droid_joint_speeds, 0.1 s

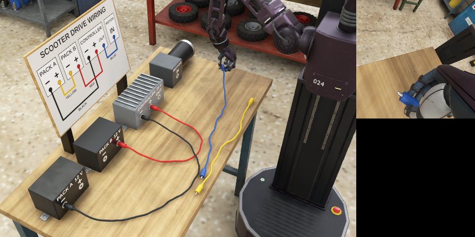R joints 15 128 -113 120 -21 26 -22, -42 -440 59, 16 -22 -96, -44 86 -27, 11, tips 13 27 104, 20 51 105, 5 52 105, -8 34 48, -18 34 43. Torso joints 660. Base. Camera 1261 105 1072, -63 -37 -68, -50 86 0

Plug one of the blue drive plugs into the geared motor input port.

[-0.63, -0.12, 0.42, 0.19, -0.58, -0.82, -0.17, 1.00, 0.000, 0.000, 0.000, 0.000, 0.000, 0.000, 0.000, 0.000, 0.000, 0.000, 0.000, 0.000, 0.000, 0.000, 0.000, 0.000, 0.000, 0.000, 0.00]
